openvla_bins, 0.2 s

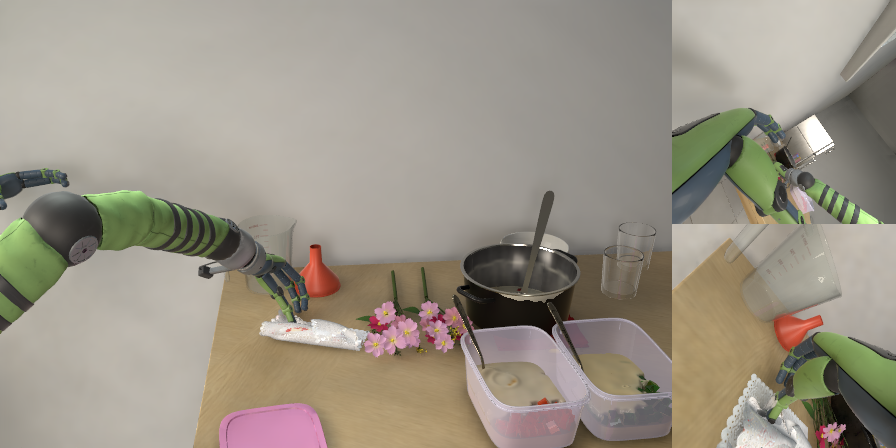R -82 178 1503, 49 84 23, 31 -41 86, 35, tips 16 16 147, 23 65 143, 6 66 143. L -594 -62 1463, 81 15 -56, -57 40 -72, 118, tips 15 27 141, 23 -110 144, 6 -110 144. Camera 779, -2 -92 -39

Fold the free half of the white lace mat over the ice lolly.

130 127 130 128 128 128 78 128 129 129 128 127 129 128 126 129 128 128 128 128 128 128 255 128 128 128 128 128 128 128 128 128
